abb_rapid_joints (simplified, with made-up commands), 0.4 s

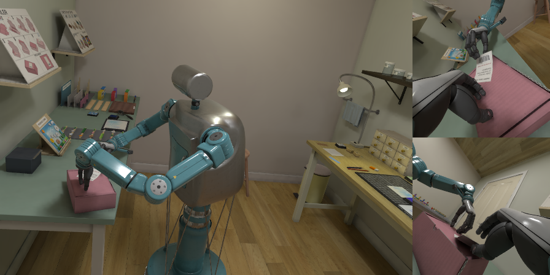R joints 26 53 -39 123 1 -3 54, 500 -102 904, 51 64 -58, 47 36 81, 24, tips 15 27 124, 21 67 126, 4 67 125. L joints 71 15 -43 76 75 -87 -43, 566 45 885, 1 0 -100, -5 100 0, 34, tips 14 -22 124, 21 -71 125, 4 -71 125. Torso joints 220. Base. Camera 733 1230 1570, -47 -81 -34, -88 44 16
T_ROB_R: MoveAbsJ [26.1,52.9,-39.5,122.5,1.0,-3.2,54.4], v10, fine, tool0;
T_ROB_R: g_MoveTo 24.3;
T_ROB_R: Set_thumb [14.5,27.3,123.9];
T_ROB_R: Set_index [21.1,66.5,125.5];
T_ROB_R: Set_middle [4.4,66.8,125.3];
T_ROB_L: MoveAbsJ [71.2,15.2,-43.2,76.5,75.0,-87.0,-43.1], v10, fine, tool0;
T_ROB_L: g_MoveTo 34.1;
T_ROB_L: Set_thumb [14.4,-22.0,124.2];
T_ROB_L: Set_index [20.9,-71.0,125.3];
T_ROB_L: Set_middle [4.4,-71.1,125.3];
Set_torso [220.2];
Set_base [0.0,0.0,0.0];

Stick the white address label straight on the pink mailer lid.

T_ROB_R: MoveAbsJ [26.2,53.0,-39.6,122.4,1.1,-3.1,54.5], v10, fine, tool0;
T_ROB_R: g_MoveTo 14.9;
T_ROB_R: Set_thumb [15.1,31.9,124.5];
T_ROB_R: Set_index [21.1,60.5,125.5];
T_ROB_R: Set_middle [4.4,61.5,125.3];
T_ROB_L: MoveAbsJ [71.0,15.1,-43.5,75.9,75.0,-87.1,-43.4], v10, fine, tool0;
T_ROB_L: g_MoveTo 34.6;
T_ROB_L: Set_thumb [14.4,-23.0,124.2];
T_ROB_L: Set_index [20.7,-71.5,125.3];
T_ROB_L: Set_middle [3.4,-74.1,126.3];
Set_base [0.0,-0.2,0.0];
